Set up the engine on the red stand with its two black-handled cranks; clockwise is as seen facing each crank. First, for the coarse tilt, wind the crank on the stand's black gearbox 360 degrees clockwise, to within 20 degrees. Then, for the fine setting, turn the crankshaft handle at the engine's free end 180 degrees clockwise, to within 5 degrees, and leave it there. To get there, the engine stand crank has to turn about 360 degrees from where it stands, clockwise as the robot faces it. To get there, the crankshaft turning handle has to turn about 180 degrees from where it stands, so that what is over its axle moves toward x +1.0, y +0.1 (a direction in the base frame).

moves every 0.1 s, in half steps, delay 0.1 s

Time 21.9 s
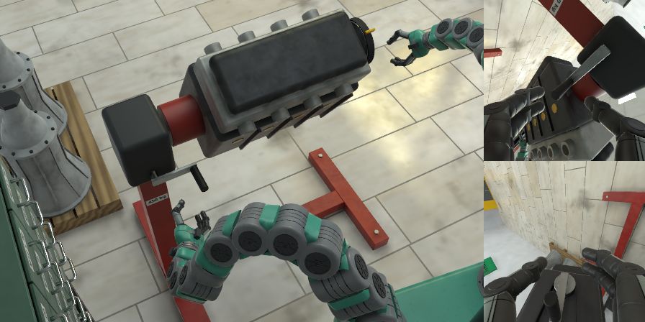C553 R632838623445570546532569435047t500468646i512532646m488532647e681774530 L459848465498526597432429517055t500537645i512465646m488465646e490774400

hold
hold
hold
hold
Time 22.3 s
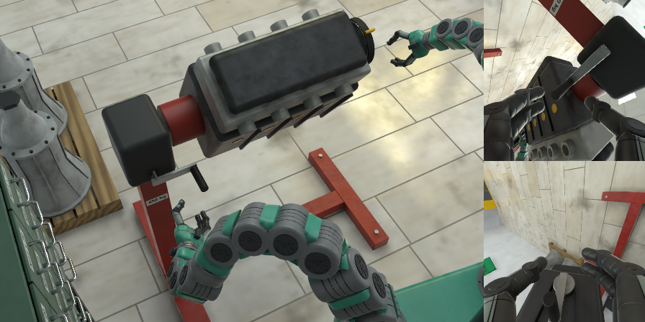C553 R631839623445570546532568434047t500468646i512532646m488532647e681774530 L459848465498526597432429517055t500537645i512465646m488465646e490774400

hold
hold
hold
hold
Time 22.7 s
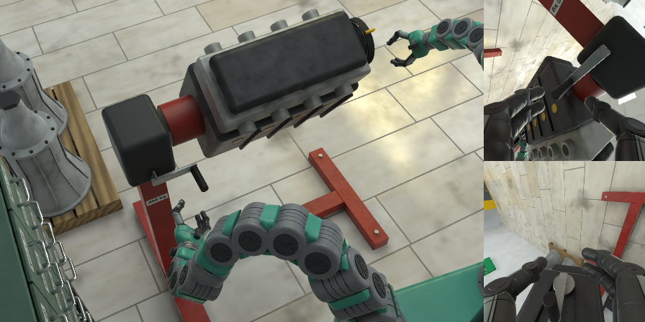C553 R631839622445570546532568434047t500468646i512532646m488532647e681774530 L459848465498526597432429517055t500537645i512465646m488465646e490774400

done
